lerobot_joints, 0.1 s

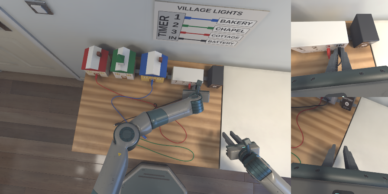R joints 30 62 -37 131 -130 78 39, 550 -326 110, 50 14 -86, 26 -97 0, 28. L joints 76 -6 -97 56 -127 56 79, 795 -163 53, 54 -18 -83, -1 -98 21, 11. Torso joints 732. Base. Camera 487 73 1166, 20 4 -98, 11 -99 -2
{"right_j1.pos": 30.0, "right_j2.pos": 62.3, "right_j3.pos": -37.3, "right_j4.pos": 130.9, "right_j5.pos": -130.5, "right_j6.pos": 77.9, "right_j7.pos": 39.3, "right_grip.pos": 22, "left_j1.pos": 76.2, "left_j2.pos": -5.7, "left_j3.pos": -96.9, "left_j4.pos": 56.0, "left_j5.pos": -127.4, "left_j6.pos": 55.5, "left_j7.pos": 78.5, "left_grip.pos": 8, "t1.pos": 732.3, "forward.pos": 0.0, "left.pos": 0.0, "turn_left.pos": 0.0}

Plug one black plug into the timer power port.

{"right_j1.pos": 30.1, "right_j2.pos": 62.2, "right_j3.pos": -37.4, "right_j4.pos": 130.8, "right_j5.pos": -130.5, "right_j6.pos": 78.0, "right_j7.pos": 39.2, "right_grip.pos": 22, "left_j1.pos": 76.2, "left_j2.pos": -5.5, "left_j3.pos": -97.4, "left_j4.pos": 56.7, "left_j5.pos": -129.5, "left_j6.pos": 55.7, "left_j7.pos": 80.5, "left_grip.pos": 0, "t1.pos": 732.3, "forward.pos": 0.0, "left.pos": 0.0, "turn_left.pos": 0.0}
